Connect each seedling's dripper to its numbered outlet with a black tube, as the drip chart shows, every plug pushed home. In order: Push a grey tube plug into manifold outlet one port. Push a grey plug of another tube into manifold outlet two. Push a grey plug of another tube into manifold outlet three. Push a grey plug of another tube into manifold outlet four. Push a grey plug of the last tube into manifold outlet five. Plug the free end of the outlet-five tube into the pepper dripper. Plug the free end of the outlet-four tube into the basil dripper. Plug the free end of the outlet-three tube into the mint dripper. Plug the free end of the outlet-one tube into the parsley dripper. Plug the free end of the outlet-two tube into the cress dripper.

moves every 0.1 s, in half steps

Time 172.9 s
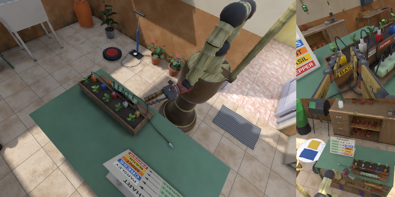C557 R525690365412528463469524592026e614575424

R593500438484506431500
R588504432489512431500
R578512429492516434500
R562514428493518439500
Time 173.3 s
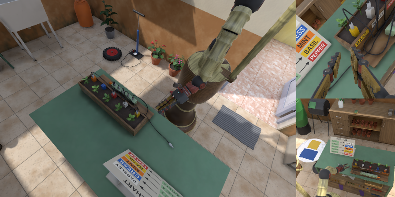C557 R541691354428559465489541591026e621561425

R550516432495518445500
R536514442498518454500
R526512455500516462500
R519512462501516468500
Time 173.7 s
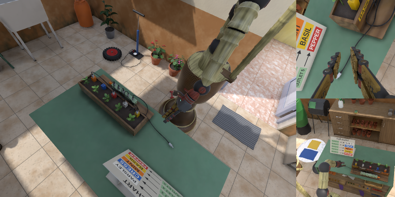C557 R551695340450582473519541589026e616553413

R518510464500516469500
R516512463501518472500
R514514464503520473500e473514450
R512516465505522473500
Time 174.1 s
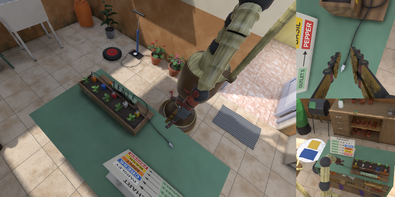C557 R554699332464591480538534586026e610551402

R514514466504522472500
R517520459506526468500
R522534438511538460500
R526552424515544457500
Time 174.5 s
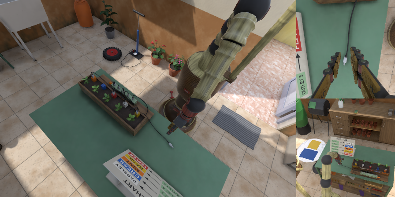C557 R558703323483598491561517577026e604559392

R526570429514534466500
R520574449508520479500
R511556479504508490500
R503532499
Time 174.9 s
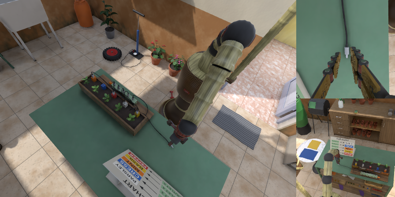C557 R562718311500600501575499566026e598575378

R498512506
hold
hold
hold
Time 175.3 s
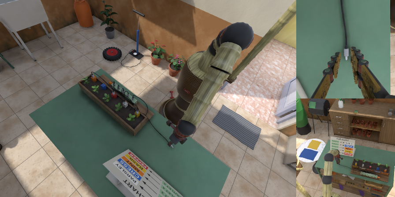C557 R562720311500600501575500566026e598576377

hold
R497502508
R494510513498502499500
R493526515
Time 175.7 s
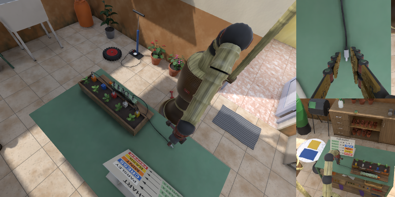C557 R561721312500600501575500566026e597576377

R493536512500502500500
R496536510
R500524504
R502508504
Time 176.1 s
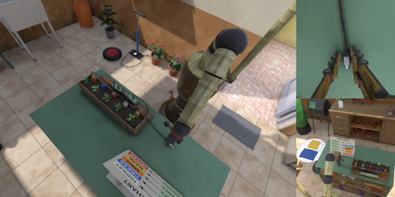C557 R560729313500600501576499565026e595581375

hold
hold
R501496503499500502474
hold
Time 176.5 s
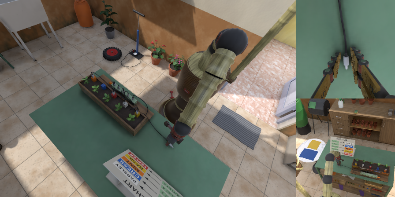C557 R560729313500600500576500565026e595581375

hold
hold
hold
hold
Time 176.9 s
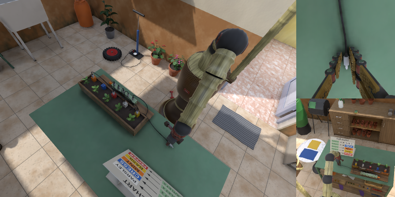C557 R560729313499600500576500565019e595581375

hold
hold
hold
hold
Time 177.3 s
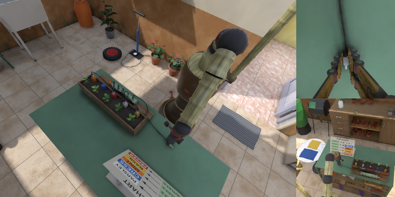C557 R560729313499600500576500565013e595581375

R500482504
R500462504
R500428504498504499500
R499404509497510498500
